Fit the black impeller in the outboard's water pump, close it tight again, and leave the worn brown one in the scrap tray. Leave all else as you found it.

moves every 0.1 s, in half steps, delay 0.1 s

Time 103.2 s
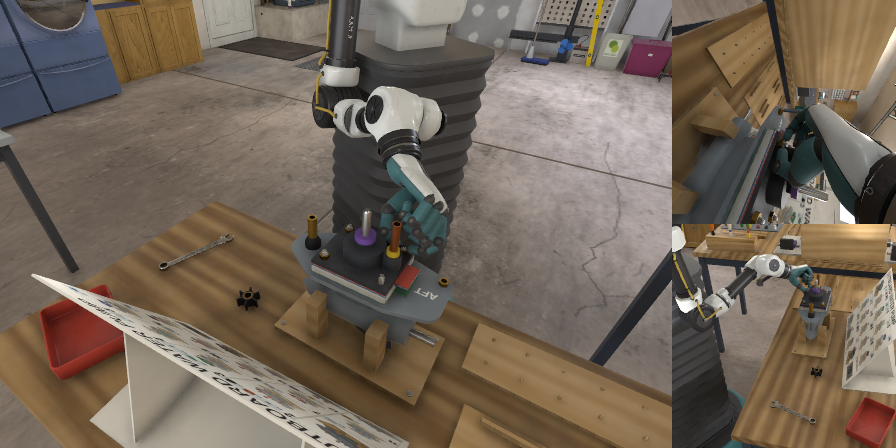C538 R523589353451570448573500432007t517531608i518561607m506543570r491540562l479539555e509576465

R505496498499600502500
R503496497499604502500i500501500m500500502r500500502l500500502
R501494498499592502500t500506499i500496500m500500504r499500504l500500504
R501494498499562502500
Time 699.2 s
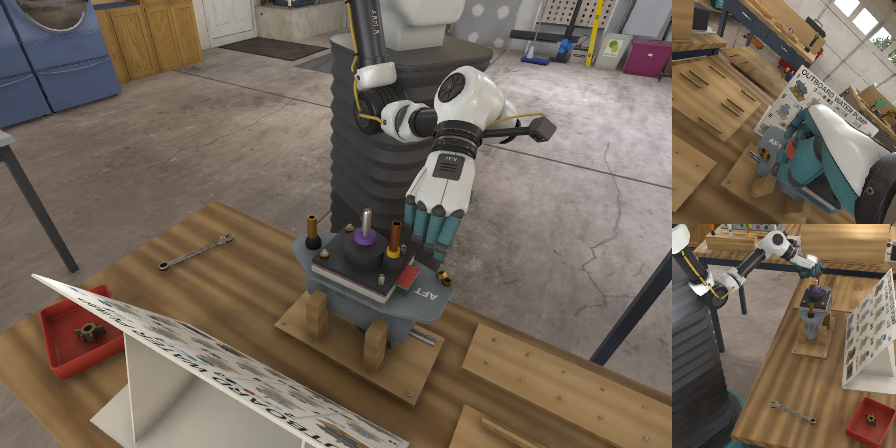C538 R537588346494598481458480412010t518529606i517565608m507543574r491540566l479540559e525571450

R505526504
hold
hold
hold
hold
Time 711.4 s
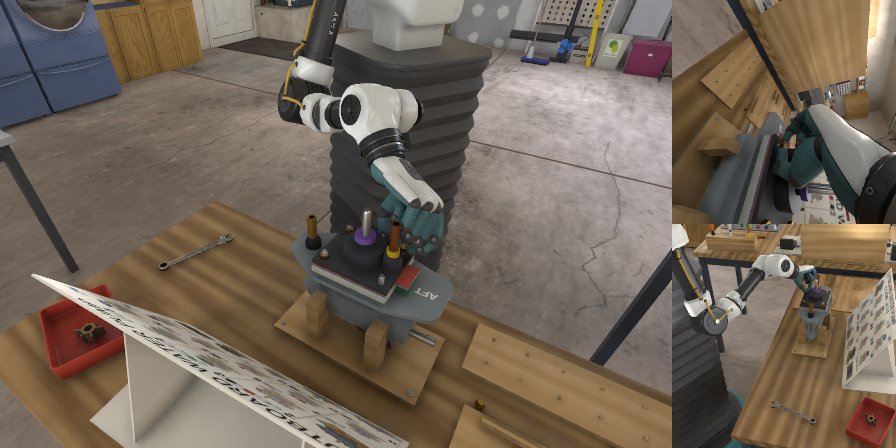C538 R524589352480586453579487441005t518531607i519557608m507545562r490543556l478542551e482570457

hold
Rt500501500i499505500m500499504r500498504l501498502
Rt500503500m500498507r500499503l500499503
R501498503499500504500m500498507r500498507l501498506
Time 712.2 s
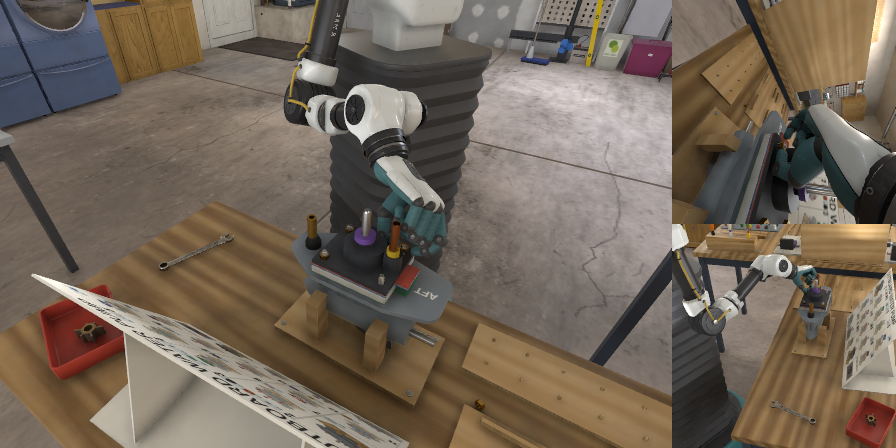C538 R524589352471579446582492443008t518530607i518564608m507543573r490541563l478540557e489573461

R501496504485496525500r500500502
R499498502r500500502l501500501
R500498500499500504500r500499501
R502498501r500499501
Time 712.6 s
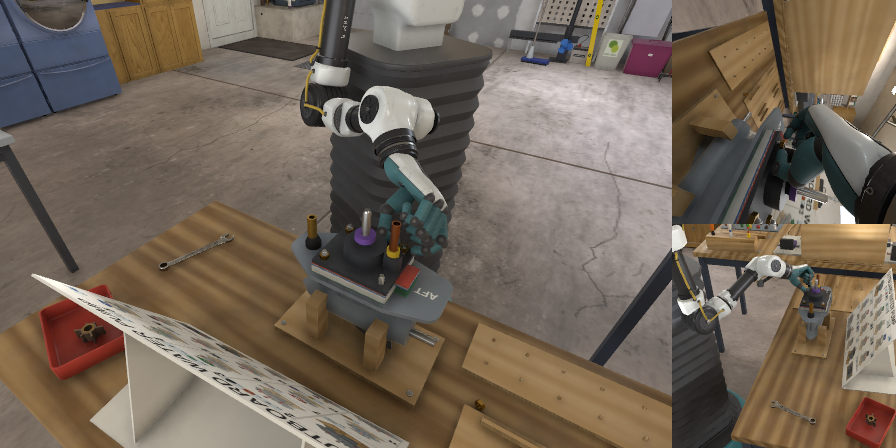C538 R523589352462570439584499446008t518530607i518564608m507543574r490541566l479540559e493574463

Rl500499501
hold
hold
hold
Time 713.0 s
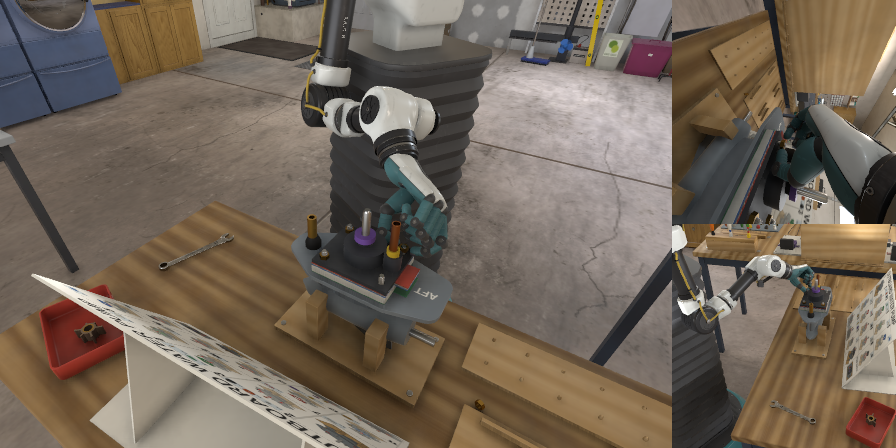C538 R524589352461570440584500446008t518530607i518564608m507543574r490540566l479539560e494574463

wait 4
R502498501500496500500t500505500i501495500
R500498500500494500500
Ri500494500
R500498500500508500500t500497500i500494500
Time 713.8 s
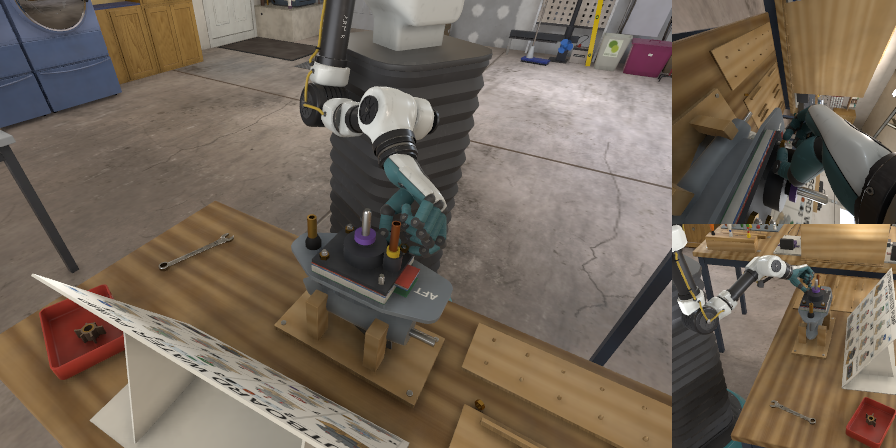C538 R523589352463570439585500448003t518534607i519560608m507543574r490540566l479539560e492574463

R503498499500536500500t500500499i500497498r500500499
R503500499500564500500t501506496i502492494m500500498r500500497l501501498
R502500501500586500500t502513493i503488491m500500497
R502498501499600502500t502513493i503487492m500500497r500500497l501500497
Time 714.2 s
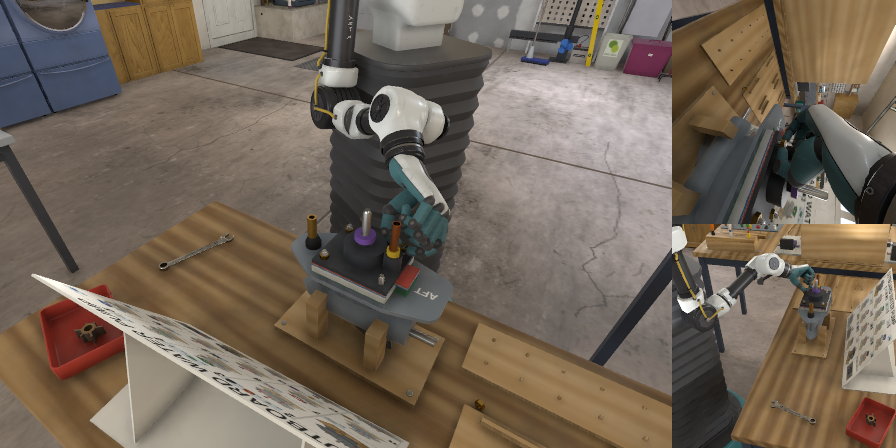C538 R523589352452570447574500432002t518534606i518558607m507543573r490540565l479539559e502575463

R504496501499606502500t502514493i502486492m500500497r500500497l501500497
R506496500499608502500t501512494i501486493m500500497l500500498
R504494499497582501500t501505497i502494497m500500499r500501500l500501500
R504494501497544501500t500500499i502500500m500500502r500500502l500500502
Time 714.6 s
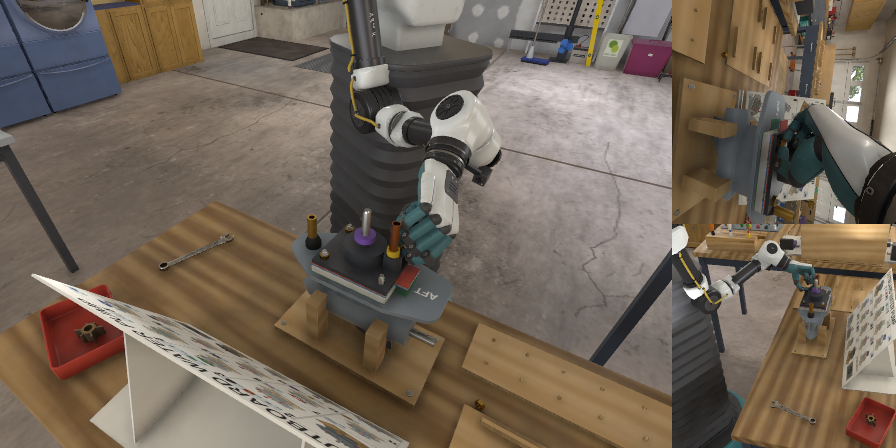C538 R522589354429570494509500400000t518535606i519557607m507543569r490540561l479539555e527571450

R503496503500486500500t500498500i501503499
R503498503503438499500t500497499i501504499
R501498504500406500500
R498496506498396499500t500499500
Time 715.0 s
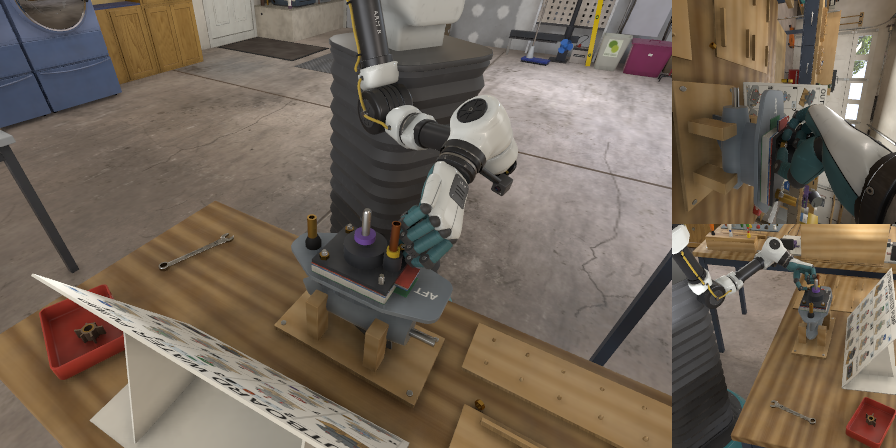C538 R523589353430570485522501403005t518532605i520560607m507543571r490540563l479539557e521573457

R496496505498398499500
R499496504500404500500t500501500i500501500
R501496503500420500500t500504501i498496501m499500503r500500503l500500502
R504496501500450500500t500504501i498496501
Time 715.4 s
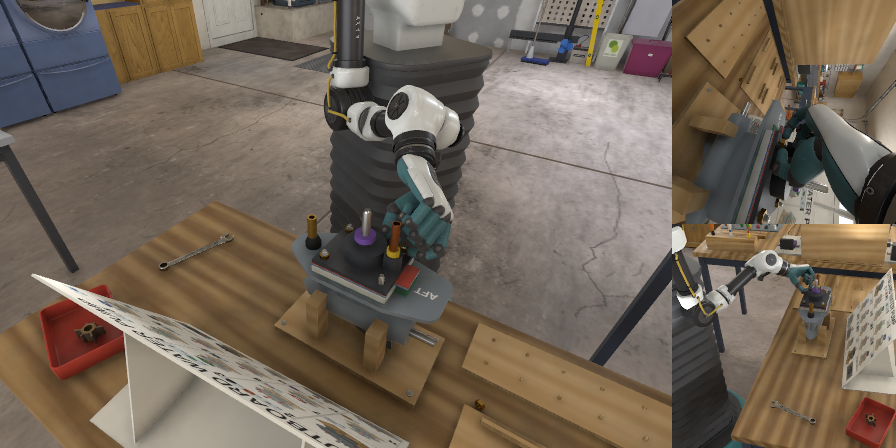C538 R523589352453569445576500435006t518532605i521562607m507543571r490540564l479539558e498575464

R504496501500478500500t500504501i498496501
R504498501500496500500t500499500i499499500
R502498501501516498500t501504497i501495497m500500499r500500499l500500499
R501500498501546498500t501510494i502489493m500500497r500500497l500500497
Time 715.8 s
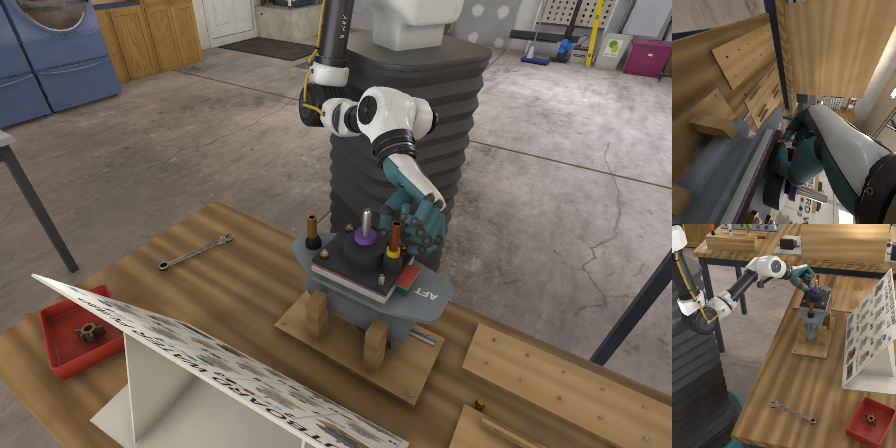C538 R523589352462569439585500447003t517533607i518559609m506543574r490540566l479539559e494574464

R501500498500574500500t502514492i503486491
R504498499501594503500m500500497r500500497l501501497
R504498499502602501500t501513494i503485492m500500497r500500497
R504498499500608500500m500500497r500500497l501501498
